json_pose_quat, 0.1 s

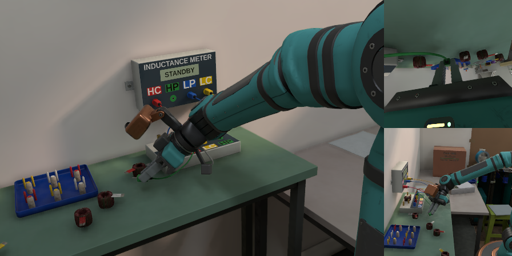R 644 -25 53, 53 54 -66, -71 70 1, 13. Camera -63 362 488, 74 -56 -37, -62 -78 -6
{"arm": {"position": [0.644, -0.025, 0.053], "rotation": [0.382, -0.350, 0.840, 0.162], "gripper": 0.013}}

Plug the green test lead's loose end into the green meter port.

{"arm": {"position": [0.599, -0.064, 0.105], "rotation": [0.396, -0.186, 0.896, 0.079], "gripper": 0.000}}
